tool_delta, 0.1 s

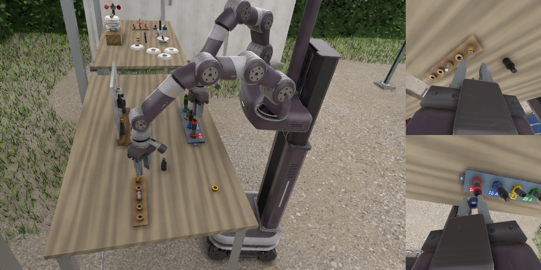R 25 667 1073, 1 100 -1, -55 1 84, 21. L -172 731 760, 0 100 -1, 57 0 82, 32. Base. Camera 815, 5 59 81, 100 -8 0

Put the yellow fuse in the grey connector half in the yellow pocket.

R488550484499499500479 L515495505500501500500 B500500500
